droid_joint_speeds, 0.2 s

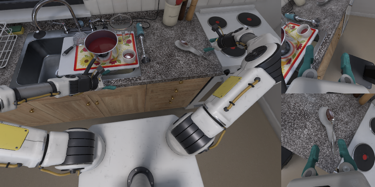R joints 61 51 29 76 17 37 69, 548 -485 158, 60 17 -79, 67 -64 38, 50. L joints 87 48 77 145 36 10 40, 380 92 167, 42 -68 -60, -90 -24 -35, 72. Torso joints 761. Camera 5 -9 733, 44 -6 -89, -13 -99 0

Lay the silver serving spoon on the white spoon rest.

done
